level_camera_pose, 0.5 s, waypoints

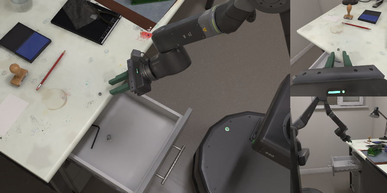R -55 943 538, -81 58 -10, -12 0 99, 26. Camera 1243, 4 88 47, 100 -5 0
R486736384419558490488500599026

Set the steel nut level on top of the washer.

R476740383419558490488500599025
